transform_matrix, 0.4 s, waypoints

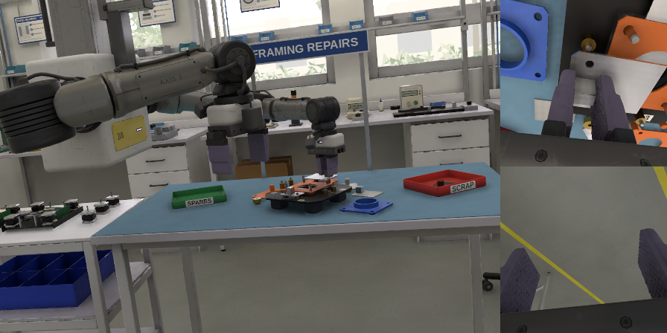R 470 -400 257, 0 0 -100, 47 88 0, 94. L 584 189 108, 0 0 -100, -86 52 0, 19. Base. Camera 679 -1313 412, -20 96 -18, 98 19 -12
right matrix: -0.882 0.472 0.001 0.470 0.472 0.882 0.003 -0.400 0.000 0.003 -1.000 0.257; gripper: 0.094
left matrix: -0.517 -0.856 -0.004 0.584 -0.856 0.517 -0.005 0.189 0.006 0.001 -1.000 0.108; gripper: 0.019
base: 0.000 0.000 0.000

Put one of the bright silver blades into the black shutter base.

right matrix: -0.882 0.472 0.002 0.470 0.472 0.882 0.003 -0.400 0.000 0.004 -1.000 0.257
left matrix: -0.516 -0.856 -0.003 0.584 -0.856 0.516 -0.004 0.189 0.005 0.000 -1.000 0.106; gripper: 0.000
